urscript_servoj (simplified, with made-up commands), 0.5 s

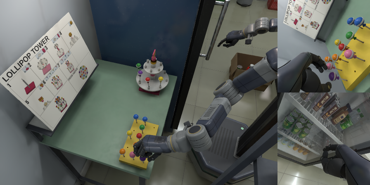R joints -30 -53 25 126 -5 -44 22, 261 -310 856, -2 -21 -98, 100 -7 0, 0, tips 33 78 95, 29 110 122, 6 40 64, -10 37 59, -22 38 55. L joints 19 28 58 83 24 -64 -90, 423 607 910, 22 43 -87, -97 -3 -26, 33, tips 15 -23 124, 24 -71 125, 6 -71 125, -10 -40 66, -22 -39 59. Torso joints 661. Base. Camera 303 864 1652, 30 -55 -78, -89 -46 -1
right: servoj([-0.5224, -0.9249, 0.4400, 2.1916, -0.0843, -0.7716, 0.3906])
right: rq_move(255)
right: set_thumb([0.033, 0.078, 0.095])
right: set_index([0.029, 0.110, 0.122])
right: set_middle([0.006, 0.040, 0.064])
right: set_ring([-0.010, 0.037, 0.059])
right: set_little([-0.022, 0.038, 0.055])
left: servoj([0.3366, 0.4844, 1.0156, 1.4447, 0.4173, -1.1098, -1.5625])
left: rq_move(166)
left: set_thumb([0.015, -0.023, 0.124])
left: set_index([0.024, -0.071, 0.125])
left: set_middle([0.006, -0.071, 0.125])
left: set_ring([-0.010, -0.040, 0.066])
left: set_little([-0.022, -0.039, 0.059])
set_torso([0.661])
set_base([0.000, 0.000, 0.0000])

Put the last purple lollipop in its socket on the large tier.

right: set_index([0.028, 0.109, 0.122])
right: set_middle([0.006, 0.041, 0.064])
left: servoj([0.3409, 0.4668, 1.0156, 1.3674, 0.4555, -1.0353, -1.6101])
left: rq_move(209)
left: set_thumb([0.015, -0.031, 0.124])
left: set_index([0.023, -0.065, 0.125])
left: set_middle([0.006, -0.063, 0.125])
left: set_little([-0.021, -0.039, 0.059])
set_base([0.000, 0.000, 0.0005])
